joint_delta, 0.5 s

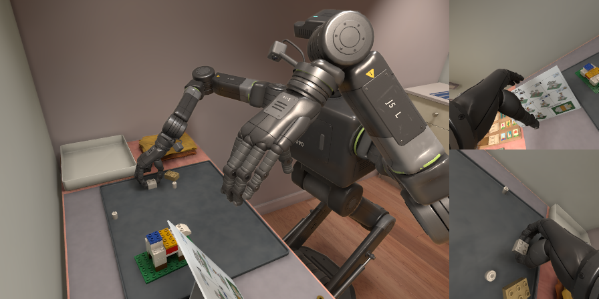R joints 106 68 -115 112 51 -54 68, 516 -337 27, 0 0 -100, 99 -14 0, 30, tips 15 23 124, 24 68 125, 6 68 125, -10 40 66, -22 39 60. L joints 111 42 -51 90 71 -111 38, 525 257 397, 0 0 -100, -100 0 0, 96, tips 15 12 123, 21 -106 124, 4 -106 125, -13 -107 122, -28 -104 102. Torso joints 205. Base. Camera 782 545 656, -48 -73 -48, -84 54 2

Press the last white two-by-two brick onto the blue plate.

R500500500500500500500481t502528491i498487496m500487495r500500497l501500497 B500500500
